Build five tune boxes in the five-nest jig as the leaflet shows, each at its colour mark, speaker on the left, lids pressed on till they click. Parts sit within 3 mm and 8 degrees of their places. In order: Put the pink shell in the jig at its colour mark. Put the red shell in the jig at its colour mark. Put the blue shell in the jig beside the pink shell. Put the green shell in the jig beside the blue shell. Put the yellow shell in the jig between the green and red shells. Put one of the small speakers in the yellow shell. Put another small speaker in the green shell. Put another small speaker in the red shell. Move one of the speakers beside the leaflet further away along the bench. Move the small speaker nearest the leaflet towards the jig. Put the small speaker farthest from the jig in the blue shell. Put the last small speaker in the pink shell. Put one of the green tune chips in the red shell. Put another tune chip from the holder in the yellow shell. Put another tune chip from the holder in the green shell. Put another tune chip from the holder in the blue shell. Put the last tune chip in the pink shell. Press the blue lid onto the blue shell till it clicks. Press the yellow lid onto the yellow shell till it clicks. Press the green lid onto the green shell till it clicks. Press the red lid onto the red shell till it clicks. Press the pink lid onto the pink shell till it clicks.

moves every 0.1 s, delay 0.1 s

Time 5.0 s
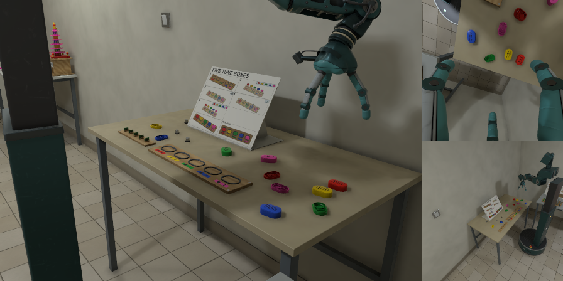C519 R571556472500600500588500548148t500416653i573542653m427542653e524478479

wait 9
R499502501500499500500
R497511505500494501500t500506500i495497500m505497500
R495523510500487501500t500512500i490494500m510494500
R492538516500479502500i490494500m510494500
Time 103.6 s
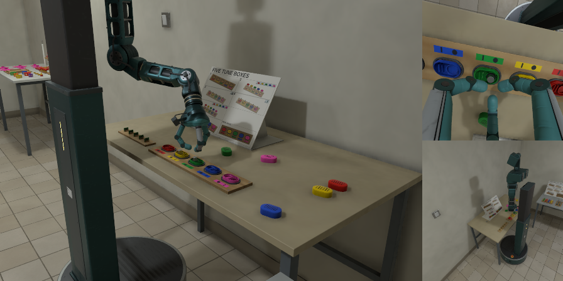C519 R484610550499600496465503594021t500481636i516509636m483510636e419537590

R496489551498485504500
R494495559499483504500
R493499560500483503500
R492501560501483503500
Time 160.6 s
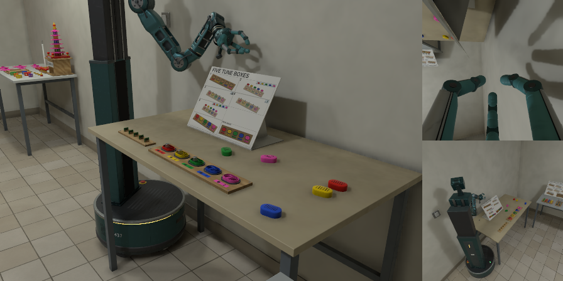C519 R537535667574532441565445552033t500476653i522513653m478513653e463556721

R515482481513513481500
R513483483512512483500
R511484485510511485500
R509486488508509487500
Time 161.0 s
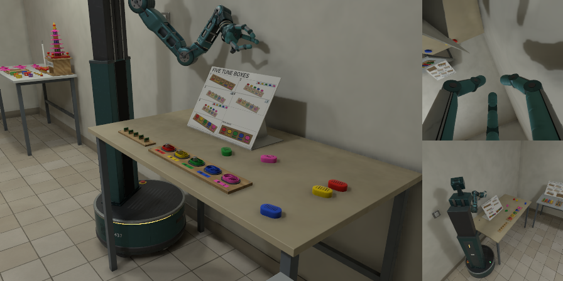C519 R543527658569524432554420527033t500476653i522513653m478513653e471548716

R506490491506507490500
R504493494504505494500
hold
R501498500500500499500
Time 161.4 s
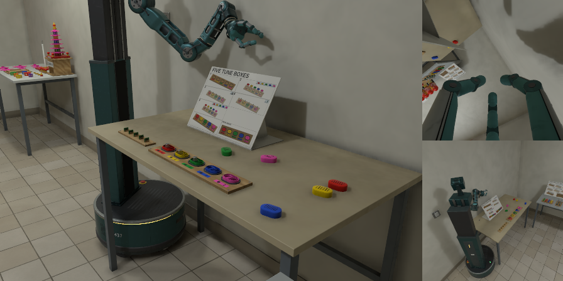C519 R546522654564520426543411513033t500476653i522513653m478513653e475544713

hold
hold
hold
R500501500
R500505500e500505500
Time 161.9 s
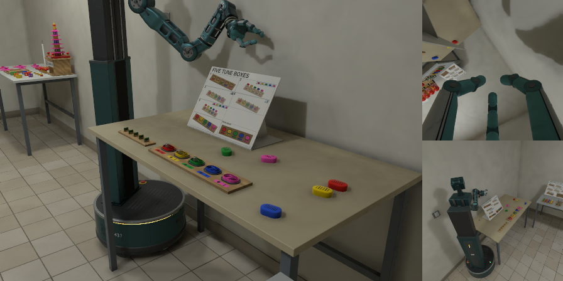C519 R546522654565520426542410513033t500476653i522513653m478513653e475543713

R500511500e500511500
R500516500e500516500
R500519500e500519500
R500524500e499523501
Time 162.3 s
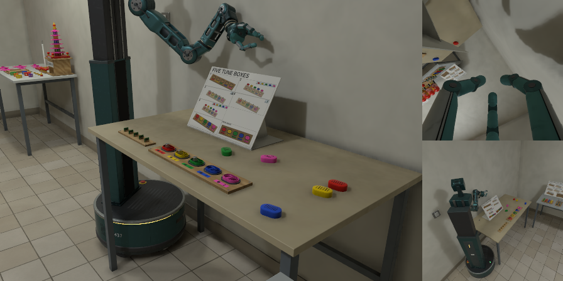C519 R546526654565520426542410513033t500476653i522513653m478513653e475548713

R500527500e498525501
R500525500e498524501
R500522500e499522500
R500519500e501520500
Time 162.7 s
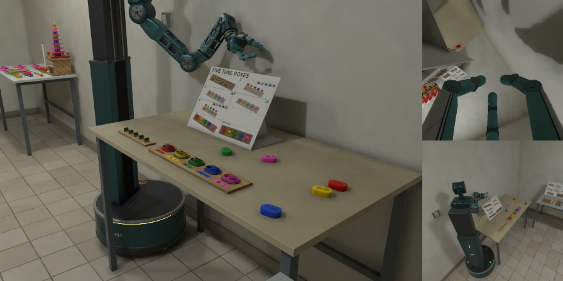C519 R546537654565520426543410513033t500476653i522513653m478513653e474558714

R500520500e501520500
R500521500e500521500
R499522500e499522500
R499521500e500521500
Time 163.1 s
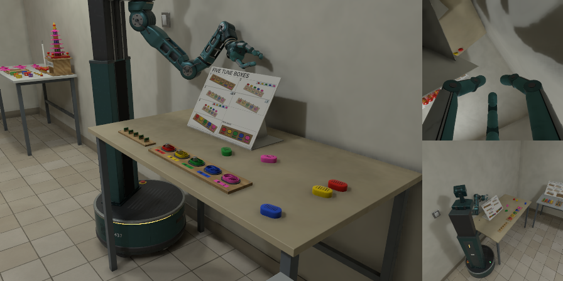C519 R546546654565520426542410513033t500476653i522513653m478513653e474567714

R500521500e500521500
R500519500e501520500
R500520500e501520500
R500520500e501520500
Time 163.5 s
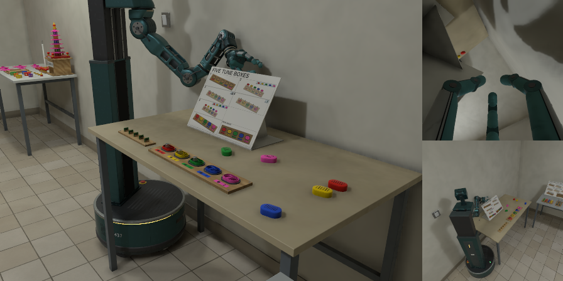C519 R546555654565520426542410513033t500476653i522513653m478513653e474576714

R500522500e500521500
R500521500e500521500
R500520500e500521500
R500520500e501521500
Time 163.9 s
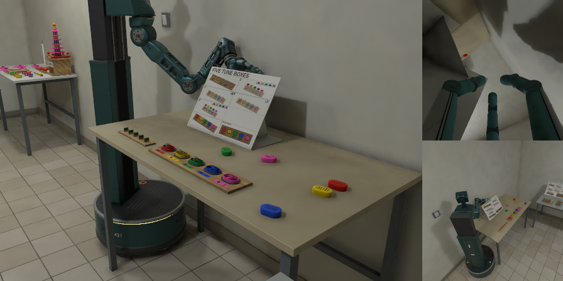C519 R546564654565520426542410513033t500476653i522513653m478513653e474585714

R500521500e501521500
R500520500e501521500
R500516500e503519499
R500511500e503513499
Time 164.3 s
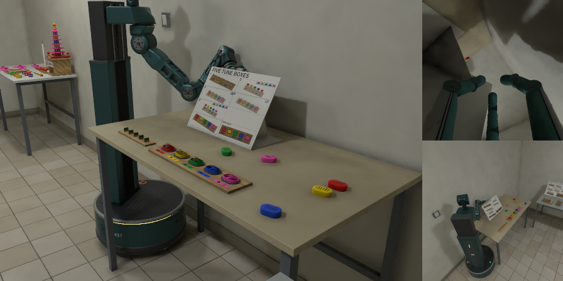C519 R546573654565520426542410513033t500476653i522513653m478513653e474594714

R500505500
hold
hold
hold
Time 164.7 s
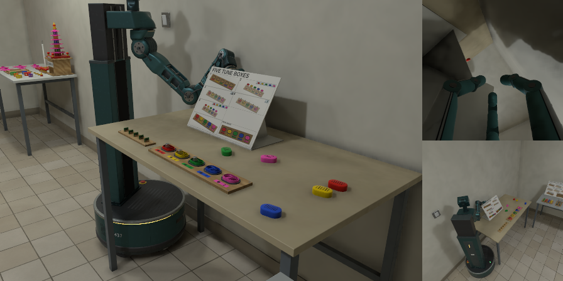C519 R546575654565520426542410513033t500476653i522513653m478513653e475597713

R500506498499499503500
R500512495498497507500
R502517493497494512500
R505520494496491516500
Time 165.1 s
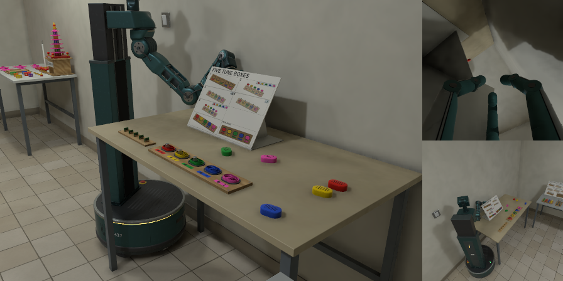C519 R546578653565522427546413515033t500476653i522513653m478513653e474598713

R507521495495489517500
R508521495495488516500
R509520496495487515500
R510520497496486515500
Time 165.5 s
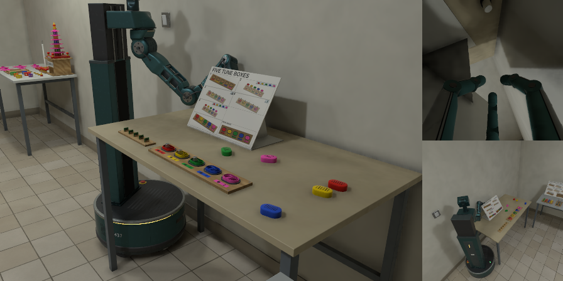C519 R549587651569533436562427529033t500476653i522513653m478513653e473598711

R511520497497485515500
R511520497497485515500
R509519499497485515500
R508518502497484515500
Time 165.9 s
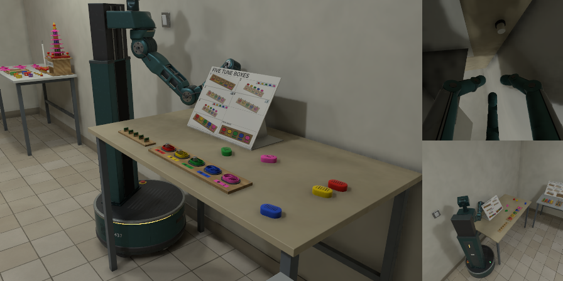C519 R554596650573546449568444547033t500476653i522513653m478513653e474596709

R506516504499484515500
R504515505501484515500
R502515507503485515500
R502515508504486515500
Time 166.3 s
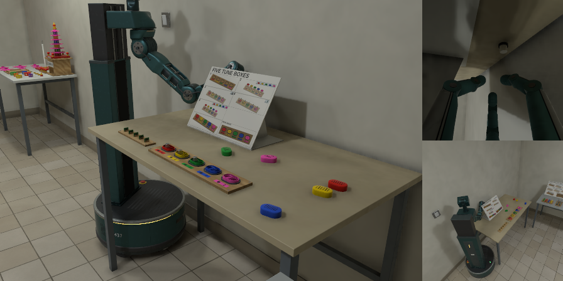C519 R557603652571561465566460564033t500476653i522513653m478513653e475594707

R504513509506488513500
R505512508507491510500
R505509506505494507500
R504505504503497504500
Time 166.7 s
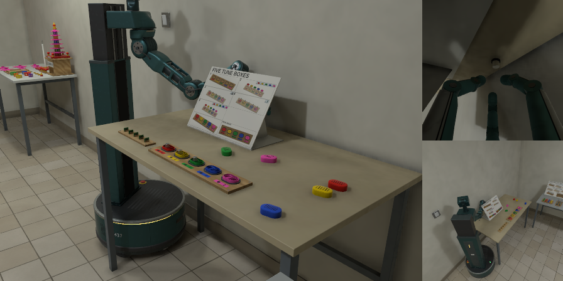C519 R558610656562576483560467572033t500476653i522513653m478513653e479588704

hold
R500500501501500500500
hold
hold
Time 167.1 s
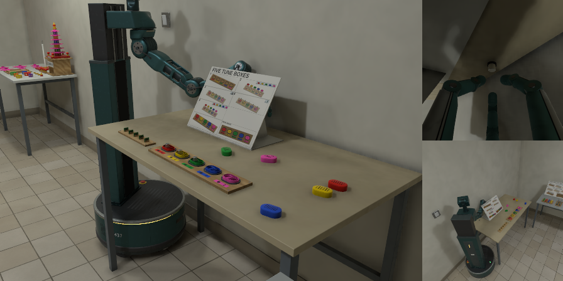C519 R559611657560579487560466573033t500476653i522513653m478513653e480586703

hold
R501503500
R501506500500499499500
R501509500
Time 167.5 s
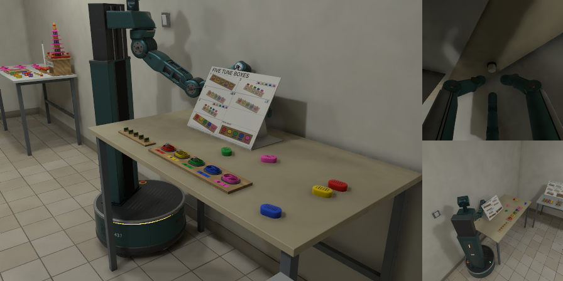C519 R559612657560579487559466573033t500476653i522513653m478513653e480586703

R500511499
R500511500
R500511500
R500509500
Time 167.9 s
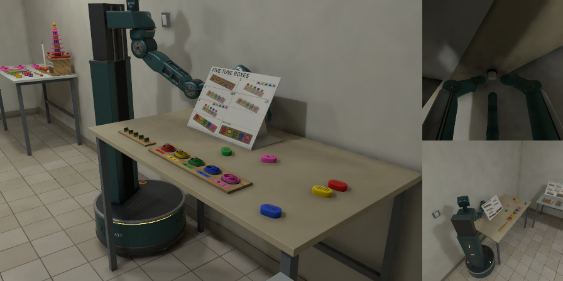C519 R559616657561578488559466573033t500476653i522513653m478513653e479588704

R500506500
hold
R500501500
hold
Rt500499499
Ri498499501
Rt500503501
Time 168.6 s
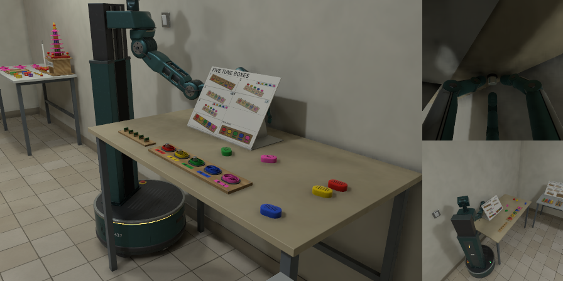C519 R559619657561578488559466573032t500477652i522513653m478513653e478589704

hold
Ri498499500
Ri498499500
Ri498499500
Ri498499500
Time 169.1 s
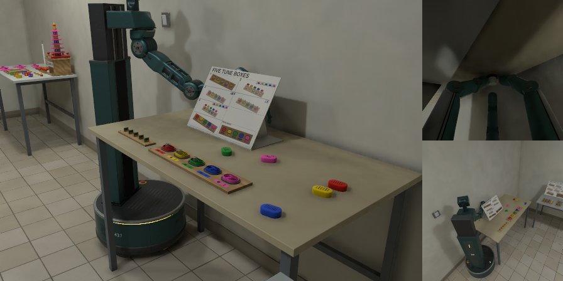C519 R559619657561578488559466573028t500480653i519511654m478513653e478589704

Ri498499500
Ri498499500
Ri498499500
Ri498499500
Ri498499500
Rt500501500i498499500
Ri498499500
Ri498499500
R500499500i498499500
Rt500501501i498499500
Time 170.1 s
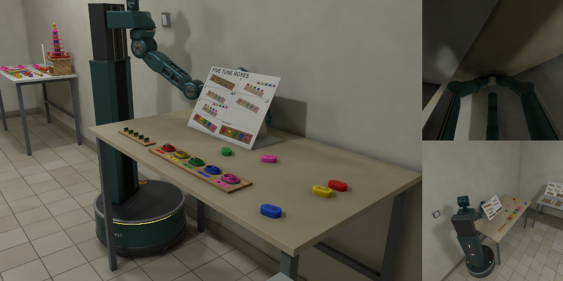C519 R559619657561578488559466573024t500481653i515508654m478513653e478589704

Ri498499500
R500499500t500501500i498499500
Rt500501500i498499500
Rt500502500i498499500
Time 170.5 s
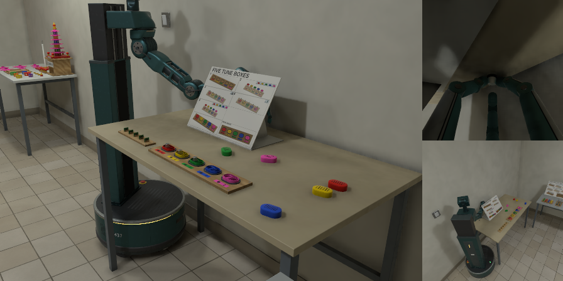C519 R559618657561578488559466573023t500481654i513508654m478513653e478589704

Ri498499500
Ri497498500
R500497500
R500493500i497498499
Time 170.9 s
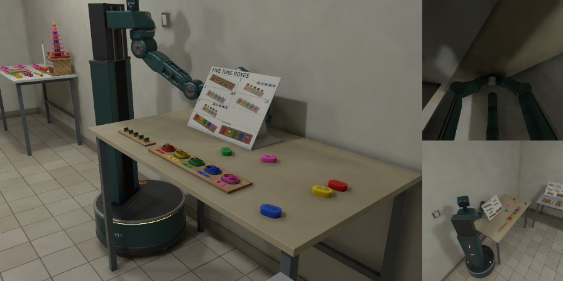C519 R559618657561578488559466573022t500482655i513508655m478513653e478589704

R500489500
R499487500499500500500
R497487497498501499500
R495487494497503498500
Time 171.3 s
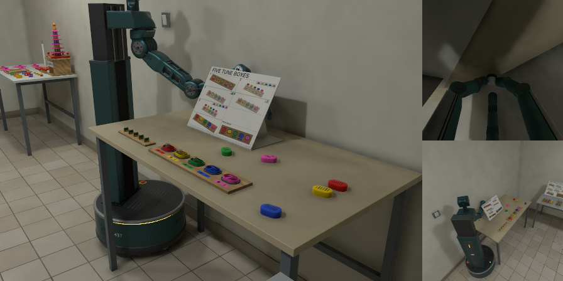C519 R559614657561578487559466574022t500482655i512507655m478513653e479587703

R494484493495507494500
R494481493493511489500
R496483493494513486500
R497485492496514485500
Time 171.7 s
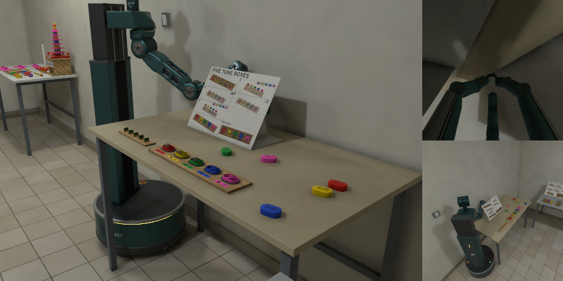C519 R557607654566571476563466570022t500482655i512507655m478513653e477591705

R497485493498516484500
R496484495500516484500
R493483497501516485500
R491482499502516485500
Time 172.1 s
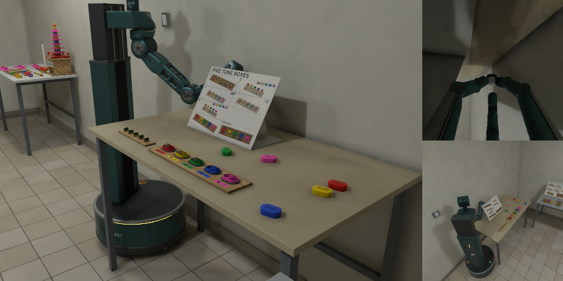C519 R556600650573554458568453557022t500482655i512507655m478513653e474595708

R491480501503516485500
R490480503503515485500
R490480504504514485500
R490480504504514485500
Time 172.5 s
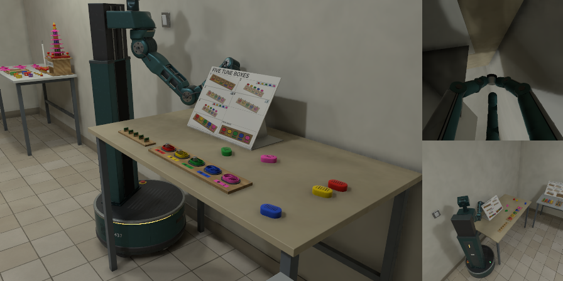C519 R551591650572539442566436539022t500482655i512507655m478513653e473597710

R491479504504513484500
R492480505505511484500
R494481505505510485500
R496483505504508486500
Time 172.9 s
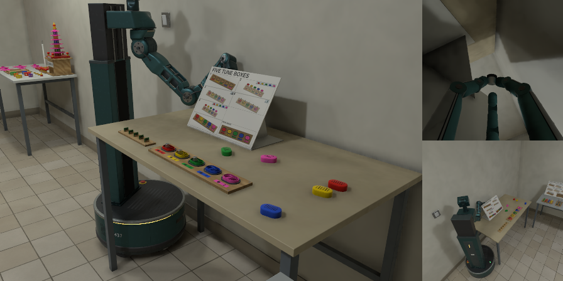C519 R547582652567527431555420522022t500482655i512507655m478513653e474598712

R498487505503506489500
R500491504502504493500
R501495503
R500498501
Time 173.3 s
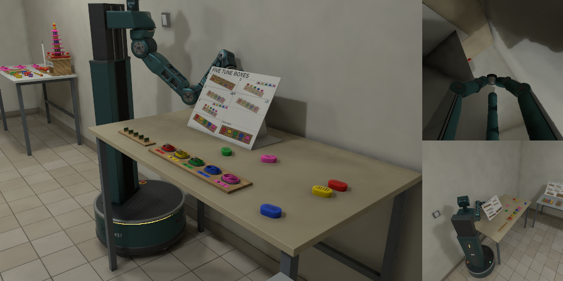C519 R546576654564520426543411513022t500482655i512507655m478513653e475597713

hold
hold
hold
R500497500
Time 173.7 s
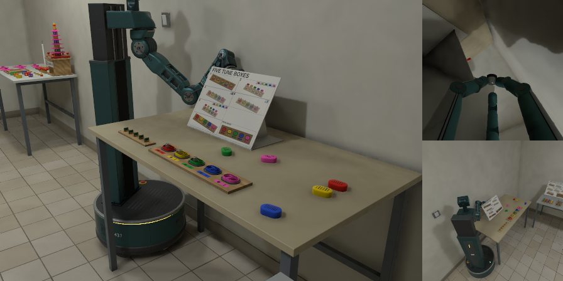C519 R546576654564520426543410513022t500482655i512507655m478513653e475597713

R500493500e500493500
R500487500e499487500
R500482500e499482500
R500478501e500479500
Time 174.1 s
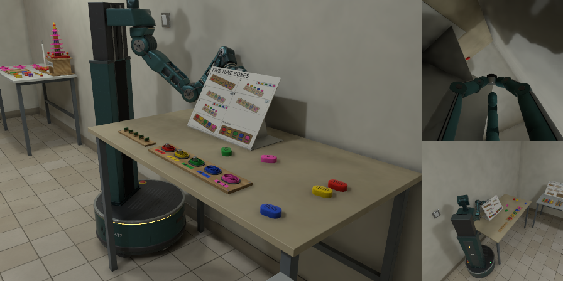C519 R546571654564520426543411513022t500482655i512507655m478513653e475594713

R500474501e502476499
R500475500e502477499
R500478500e501479499
R500481500e499481500
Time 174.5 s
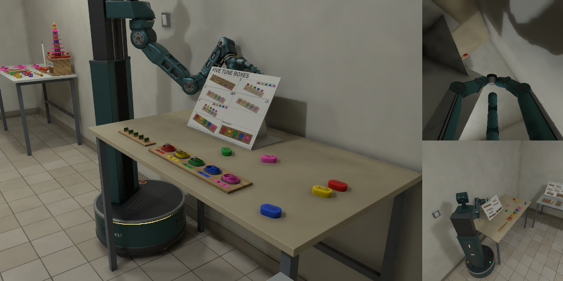C519 R546561654564520426543411513022t500482655i512507655m478513653e476585713

R500480500e499480500
R500479500e500479500
R500478500e500478499
R500479500e499479500
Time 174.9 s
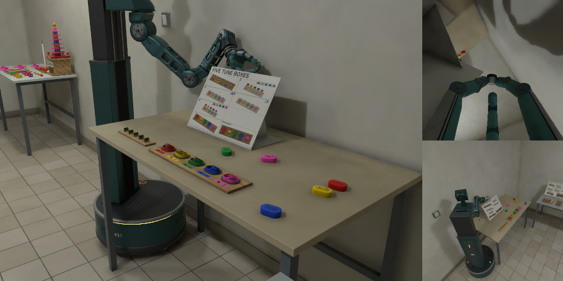C519 R546552654564520426543411513022t500482655i512507655m478513653e476576713

R500479500e499479500
R500479500e500479500
R500478500e500479500
R500478500e500479500
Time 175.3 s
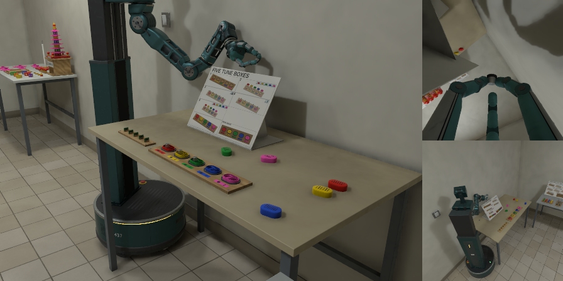C519 R546543654564520426543411513022t500482655i512507655m478513653e476566713

R500479500e500479500
R500480500e499480500
R500480500e499480500
R500480500e499480500
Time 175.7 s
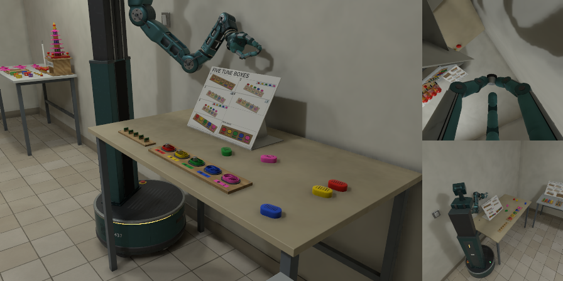C519 R546534654564520426543411513022t500482655i512507655m478513653e476557713

R500479500e500479500
R500479500e500479500
R500481500e499480500
R500485500e497483501
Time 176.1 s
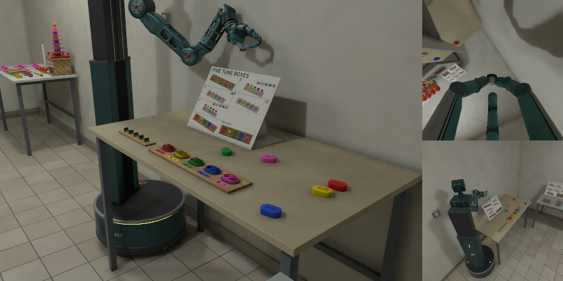C519 R546525654564520426543411513022t500482655i512507655m478513653e476548713

R500491500e497489501
hold
hold
hold
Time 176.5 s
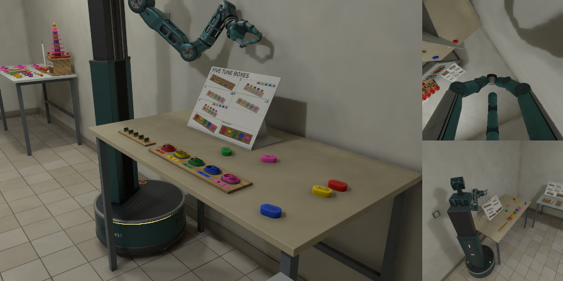C519 R546522654564520426543411513022t500482655i512507655m478513653e475544714

hold
hold
R492504494501498501500
R483510487501495503500
R474518479501493507500
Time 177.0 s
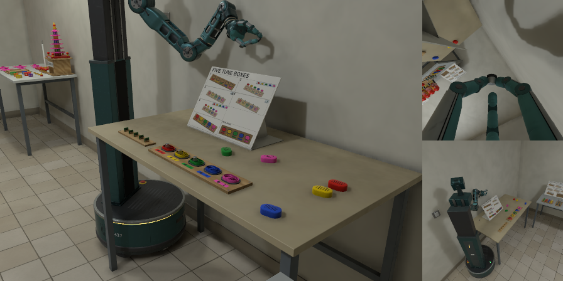C519 R545523653565521427543411513022t500482655i512507655m478513653e474544713

R468526474501491510500
R465532474502490511500
R466534477502490512500
R468536480501491512500
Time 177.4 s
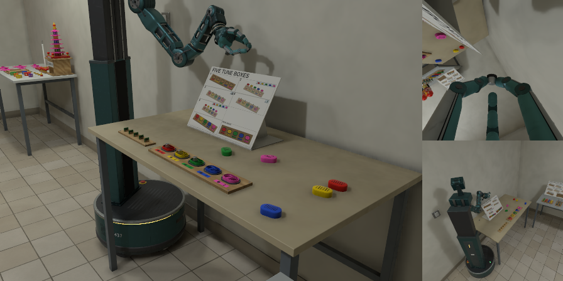C519 R533534643570531436552417517022t500482655i512507655m478513653e464551706

R469539482500492512500
R470541484500492512500
R471541485500492512500
R471541485500492512500
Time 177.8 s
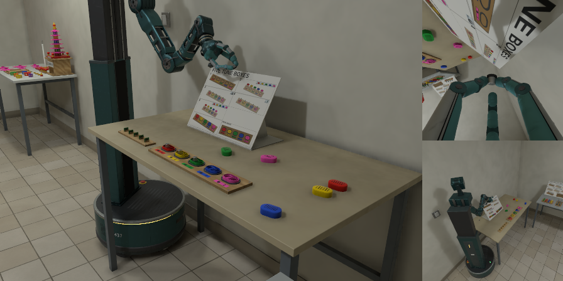C519 R519550636571544445563427524022t500482655i512507655m478513653e452557703

R471541486500492511500
R470542486500492511500
R470542487500492511500
R470541487500492510500
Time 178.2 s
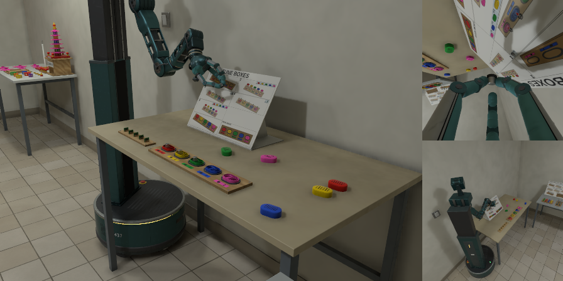C519 R507569630569556454571438533022t500482655i512507655m478513653e442561703

R470541488500493510500
R469541488499493510500
R469541488499492510500
R469541489499492510500
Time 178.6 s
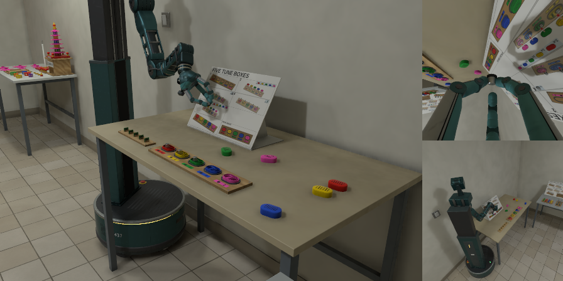C519 R494587625565566462575449542022t500482655i512507655m478513653e435564704

R470541490499492510500
R472539492500493510500
R476534493500494508500
R482526495499496506500
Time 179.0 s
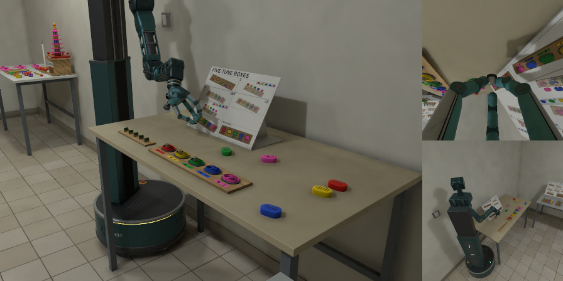C519 R481605621559575470576460551022t500482655i512507655m478513653e430566705

R489518497499497504500
R495509499
hold
R500500500
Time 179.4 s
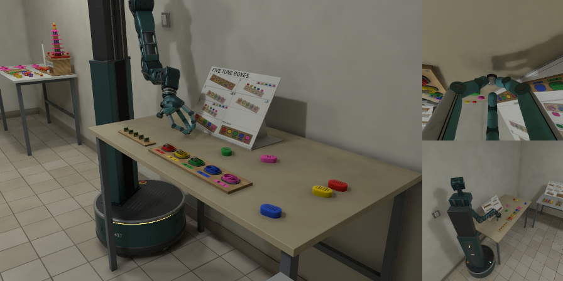C519 R475613619556578472576465555022t500482655i512507655m478513653e428566705

R500500500
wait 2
R500505500
R500509500
R500510500
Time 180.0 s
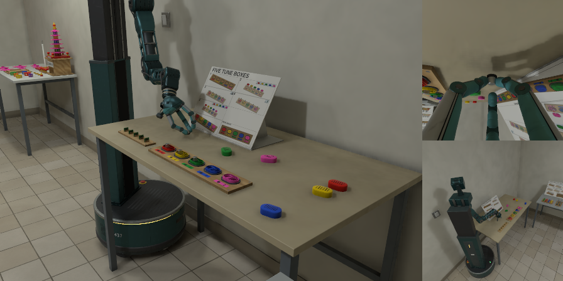C519 R475614619556578472576465555022t500482655i512507655m478513653e428566705

R500508500
R500506500
R500504500
hold
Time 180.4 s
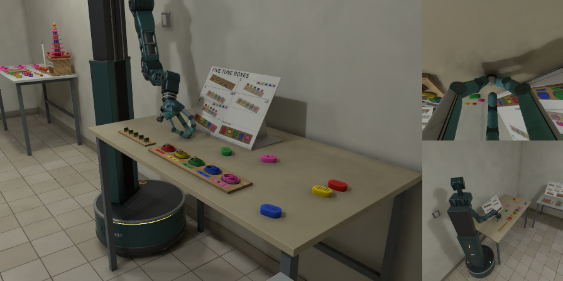C519 R475618619556578472576465555022t500482655i512507655m478513653e428566705

hold
hold
Rt500497499i502501500
hold
